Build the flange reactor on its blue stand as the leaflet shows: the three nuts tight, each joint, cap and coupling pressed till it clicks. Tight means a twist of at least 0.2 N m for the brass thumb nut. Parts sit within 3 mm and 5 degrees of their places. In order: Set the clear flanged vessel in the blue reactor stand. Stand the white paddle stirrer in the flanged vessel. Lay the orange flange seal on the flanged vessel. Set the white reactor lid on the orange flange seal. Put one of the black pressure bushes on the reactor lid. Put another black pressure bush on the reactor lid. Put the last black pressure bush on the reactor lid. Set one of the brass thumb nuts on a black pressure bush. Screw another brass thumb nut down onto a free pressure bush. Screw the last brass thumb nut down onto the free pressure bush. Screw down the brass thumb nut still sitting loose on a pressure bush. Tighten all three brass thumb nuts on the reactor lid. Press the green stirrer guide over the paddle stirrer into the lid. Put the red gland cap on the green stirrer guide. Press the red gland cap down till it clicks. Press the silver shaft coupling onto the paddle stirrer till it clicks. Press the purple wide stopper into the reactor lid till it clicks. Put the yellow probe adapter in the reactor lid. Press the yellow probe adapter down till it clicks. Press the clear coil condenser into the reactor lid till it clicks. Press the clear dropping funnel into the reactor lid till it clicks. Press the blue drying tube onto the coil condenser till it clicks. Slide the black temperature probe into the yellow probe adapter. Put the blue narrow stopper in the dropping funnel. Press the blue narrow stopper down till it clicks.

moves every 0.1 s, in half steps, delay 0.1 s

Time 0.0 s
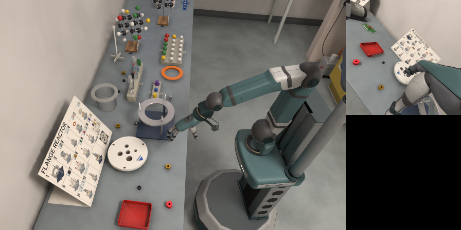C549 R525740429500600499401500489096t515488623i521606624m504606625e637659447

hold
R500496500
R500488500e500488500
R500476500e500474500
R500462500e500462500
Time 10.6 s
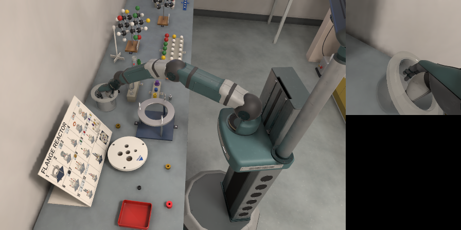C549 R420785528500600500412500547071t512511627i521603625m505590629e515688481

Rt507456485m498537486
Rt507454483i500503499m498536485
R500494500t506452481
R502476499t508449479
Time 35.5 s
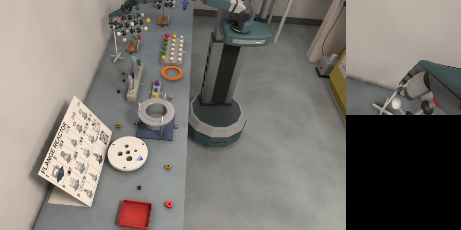C549 R420738643487596476406496535000t515537624i516557625m506544572e542673646

R501494497i501495499m500500497
R500492496m500500497
R501488491
R499486486500498500500
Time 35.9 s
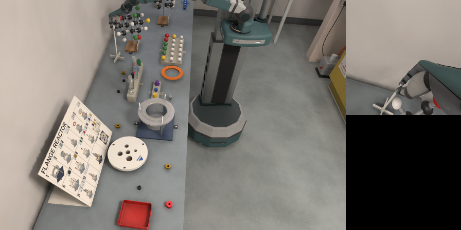C549 R420736642487596476406496535000t515538625i516557626m506544569e542672646

R498486479500496500500m500500498
R498488473500496500500
R497488467500496500500
R497488460500494500500
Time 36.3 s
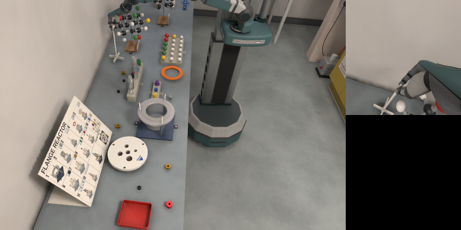C549 R420734637488596476405496532000t515538625i516557626m506544567e542673644

R497492456500494500500
R497494456500494500500
R498496462500494500500
R497496467
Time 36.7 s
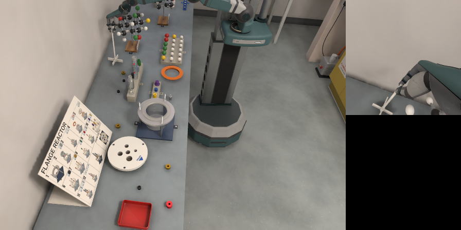C549 R419733628489596475404496528000t515538625i516557626m506544567e542675640

R498496473500496500500
R499496477
R500498485
R501498491
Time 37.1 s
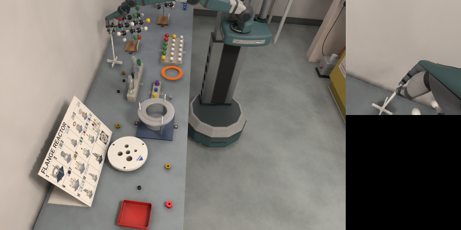C549 R419732624489596475404496526000t515538625i516557626m506544567e541676639

R500498496
R499500498500500500500
hold
hold
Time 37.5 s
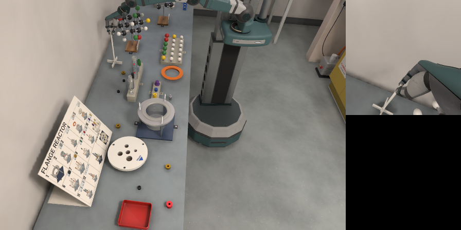C549 R419732623490596475404496526000t515538625i516557626m506544567e541677638

R502498499
R502496499
R503492497
R505484491501498502500
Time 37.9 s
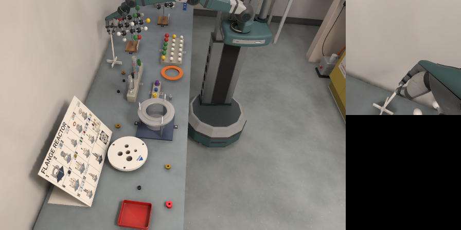C549 R419732623490596475404496526000t515538625i516557626m506544567e541676638

R509476486
R513464478500496500500
R517454472
R520440464500494500500
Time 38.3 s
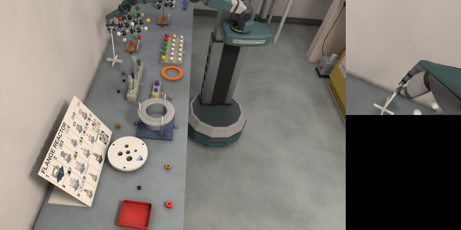C549 R421725619490596474403496524000t515538625i516557626m506544567e544670637

R526428457500494500500
R529418450500492500500
R532412446500492500500
R533410442499490498500
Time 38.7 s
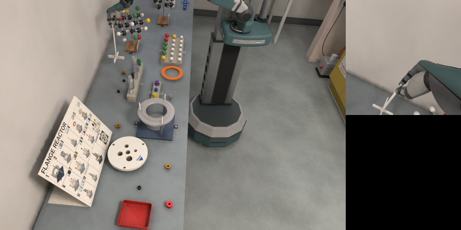C549 R427709609491596474402495519000t515538625i516557626m506544567e549660633

R533408442499490498500
R533412442500490500500
R534416444500490500500
R533424442500490500500
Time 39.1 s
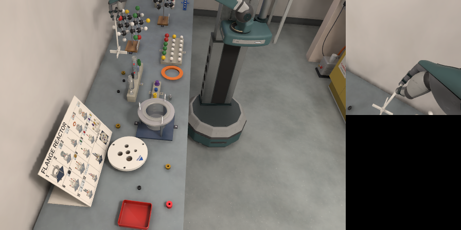C549 R434691598493596474401496512000t515538625i516557626m506544567e553654629

R534432439499490498500
R536446434499490498500
R541456430500490500500
R545470424500488500500
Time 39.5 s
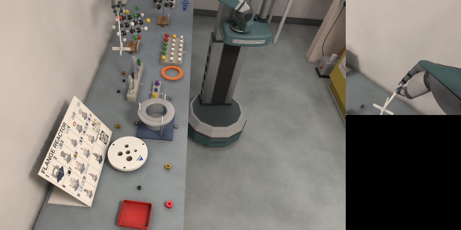C549 R441680585495596473400496505000t515538625i516557626m506544567e556651625

R545478419500486500500
R549490412500486500500
R551496406500484500500
R556502402500484500500
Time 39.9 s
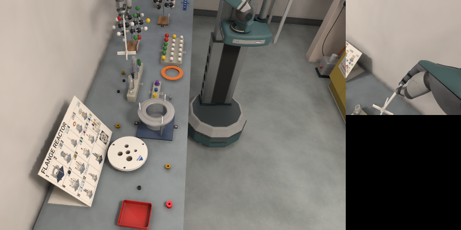C549 R451677567498596473400496494000t515538625i516557626m506544567e562646619

R558504402500484500500
R558508402500482500500
R556508402500482500500
R557510400500484500500
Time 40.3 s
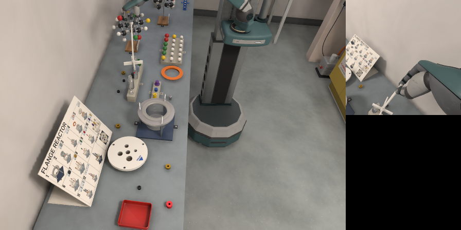C549 R463678548501596473402496482000t515538625i516557626m506544567e567644613

R557512400499484498500
R557512400500484500500
R556512402500484500500
R556512402500484500500
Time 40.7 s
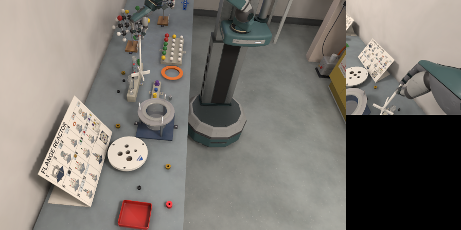C549 R475681528504596473405496470000t515538625i516557626m506544567e570646605

R557514404500484500500
R554514408498484501500
R550518414498486501500
R544524422500488500500
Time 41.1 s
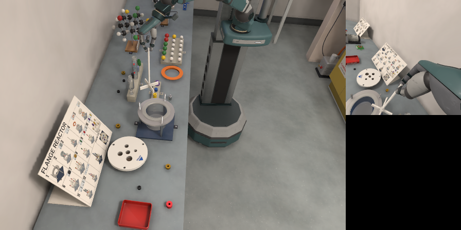C549 R486684509507596474408496460000t515538625i516557626m506544567e571652597

R539532431500488500500
R534538444500490500500
R527538455498494501500
R521538466498496501500
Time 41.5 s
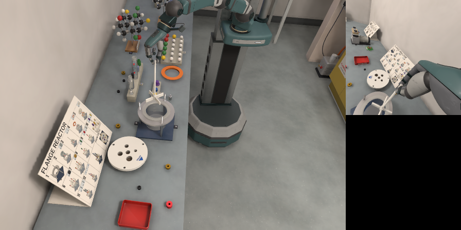C549 R493692497509596474411496454000t515538625i516557626m506544567e572658590

R516536474500496500500
R510532483
R507524491
R505516496
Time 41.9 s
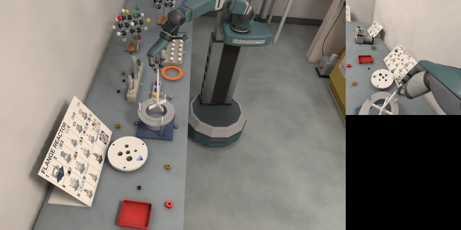C549 R495699493510596475412496452000t515538625i516557626m506544567e573659589

R503506497498500501500
hold
R500500500500500500500
hold
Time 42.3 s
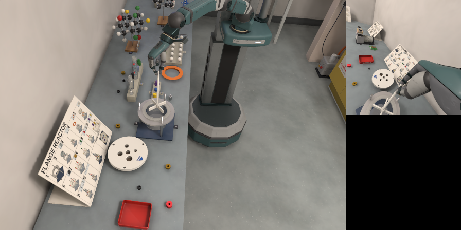C549 R495700493510596474412496452000t515538625i516557626m506544567e573659589

hold
R500500500
R498502501
R496504501
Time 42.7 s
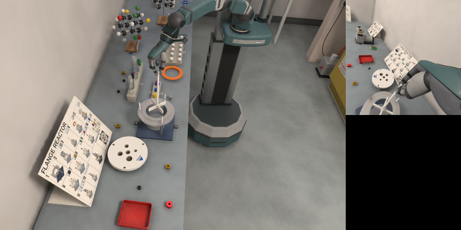C549 R495700493510596474412496452000t515538625i516557626m506544567e573659589

R496506501
R496508501
R496508501
R494506500
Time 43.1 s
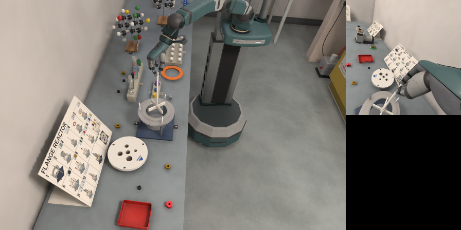C549 R494702493510596474412496452000t515538625i516557626m506544567e572660589

R494506500500500500500
R496504501
R499504503
R501512502
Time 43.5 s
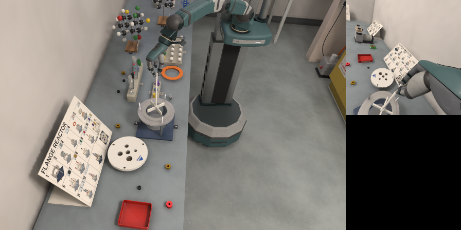C549 R493703493509596475412496452000t515538625i516557626m506544567e572661588

R500526500
R500542500
R500554500
R500568500
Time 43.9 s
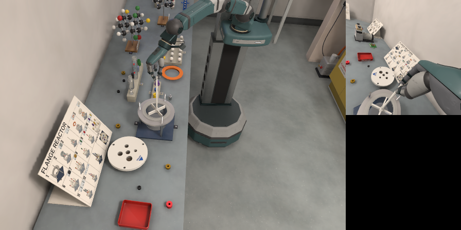C549 R493711493509596475412496452000t515538625i516557626m506544567e572660588

R500576500
R500576500
R501568502
R501548502
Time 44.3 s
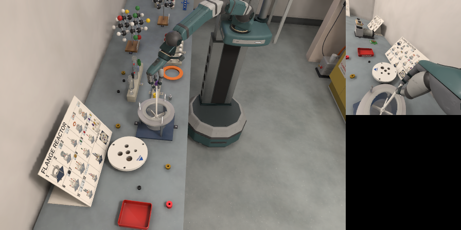C549 R493726493510596475412496452000t515538625i516557626m506544567e571663587

R500530500
hold
R501504502
R501502502
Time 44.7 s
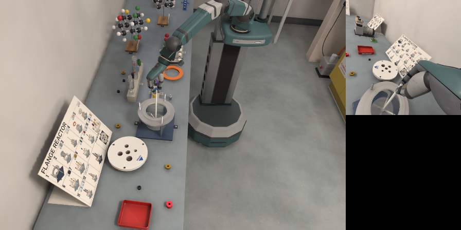C549 R493730493509596474412496452000t515538625i516557626m506544567e571664587

hold
Rt501504499i500497499
Rt500501500i500499500
R500500500t500499500i500501500
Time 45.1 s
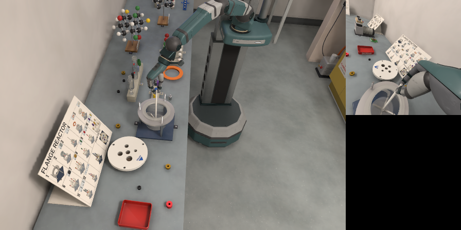C549 R493730493509596474412496452000t515538625i516558626m506544567e571664587

R500498500t500496500i500503500
R500494500t500494500i500505500
R500476500t500483499i499517499m500500502
R500458500t500484499m500500505
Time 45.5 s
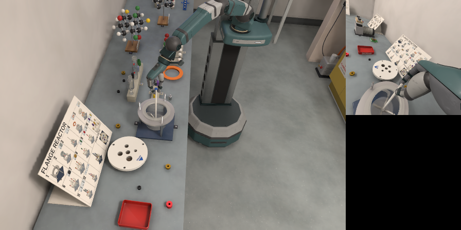C549 R493728493509596475412496452008t515531625i516564626m506544567e571664587

R501448504i499510500m500500505
R504452509499502498500t500495500i500503500m500500504
R505478528499504498500m500500503
R508508548499506498500
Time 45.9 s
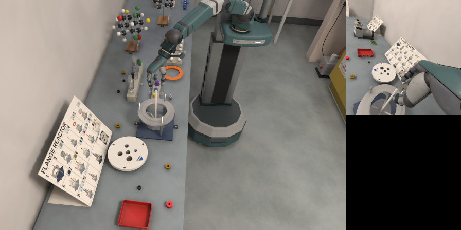C549 R494720496510596474412496453025t515519624i515574625m506544573e572658590

R514532572497510499500
R518544590496512500500
R520552600497514499500
R521554601497514497500
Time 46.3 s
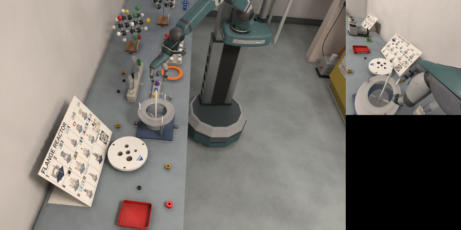C549 R497728512508595471408495461025t515519624i515574625m506544574e576645599

R518556600497514497500
R518556600497514499500
R519554602497514497500
R519554602497516497500
